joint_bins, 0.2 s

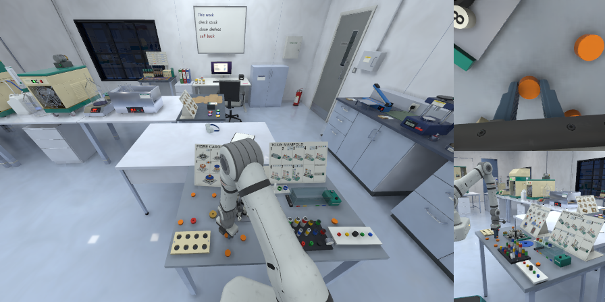R joints -42 51 122 1 7 67, 371 280 15, 0 0 -100, -44 -90 0, 28. Torso joints 592. Base. Camera 7 175 857, 77 22 -60, 28 -96 0

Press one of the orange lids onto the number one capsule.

128 125 129 119 129 141 37 128 128 128 128
